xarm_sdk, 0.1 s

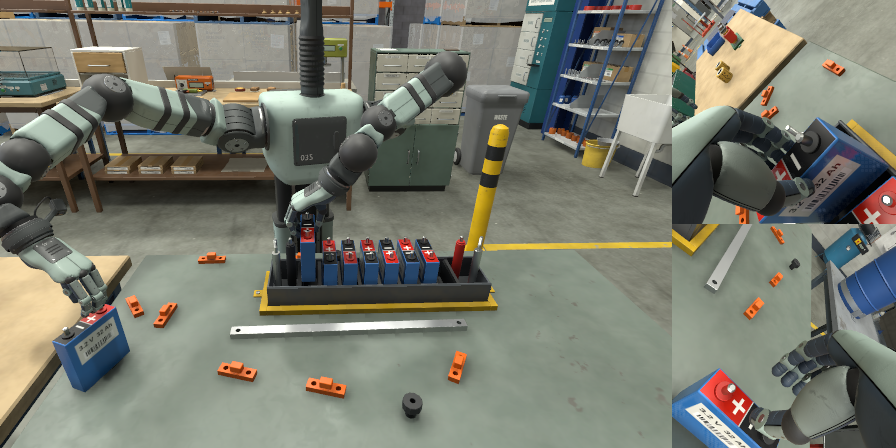R 499 -503 155, 0 1 -100, 59 80 1, 33, tips 13 17 104, 18 62 106, 4 62 105, -11 62 102. L 399 -104 180, -12 3 -99, 25 97 0, 24, tips 12 -22 104, 19 -58 105, 4 -58 105, -11 -58 103. Base. Camera 1097 -266 572, -84 27 -47, 30 95 2
right.set_servo_cartesian([499.3, -503.3, 155.3, 179.7, -0.4, 143.5])
right.set_gripper_position(349)
right.move_thumb(12.6, 16.6, 104.2)
right.move_index(17.8, 62.4, 105.6)
right.move_middle(3.6, 62.1, 105.2)
right.move_ring(-10.6, 62.4, 102.4)
left.set_servo_cartesian([398.7, -103.6, 180.4, 179.8, -7.0, 165.6])
left.set_gripper_position(250)
left.move_thumb(12.4, -21.9, 104.5)
left.move_index(18.9, -58.1, 105.2)
left.move_middle(3.7, -58.3, 104.8)
left.move_ring(-10.9, -58.5, 102.5)
base.move(0.0, 0.0, 0.0)

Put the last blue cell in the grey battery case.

right.set_servo_cartesian([499.4, -513.8, 155.0, 179.7, 0.0, 143.2])
right.set_gripper_position(350)
right.move_thumb(12.7, 16.0, 104.2)
right.move_index(17.8, 62.3, 105.6)
right.move_middle(3.6, 62.1, 105.3)
right.move_ring(-10.5, 63.0, 102.4)
left.set_servo_cartesian([398.6, -102.2, 183.6, 179.8, -6.9, 165.7])
left.set_gripper_position(89)
left.move_thumb(15.3, -58.2, 87.3)
left.move_index(16.7, -36.4, 97.1)
left.move_middle(3.7, -44.4, 98.4)
left.move_ring(-10.4, -52.6, 101.3)
base.move(0.1, -0.1, 0.0)
